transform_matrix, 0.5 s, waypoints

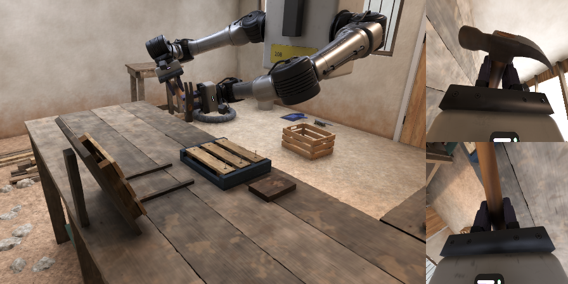R 426 -263 206, -16 42 -89, 88 -35 -32, 26. L 490 -111 205, 93 -35 -14, 13 -4 99, 24. Base. Camera 1048 726 493, -57 -72 -40, -78 63 -1
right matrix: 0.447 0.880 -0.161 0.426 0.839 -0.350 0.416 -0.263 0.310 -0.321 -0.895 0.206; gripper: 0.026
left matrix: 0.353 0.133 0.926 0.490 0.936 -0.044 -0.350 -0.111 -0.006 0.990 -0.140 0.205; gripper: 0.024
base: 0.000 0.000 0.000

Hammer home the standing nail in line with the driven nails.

right matrix: 0.439 0.884 -0.162 0.426 0.841 -0.341 0.419 -0.262 0.315 -0.320 -0.893 0.206; gripper: 0.041
left matrix: 0.355 0.126 0.927 0.491 0.935 -0.045 -0.352 -0.112 -0.002 0.991 -0.134 0.206; gripper: 0.000
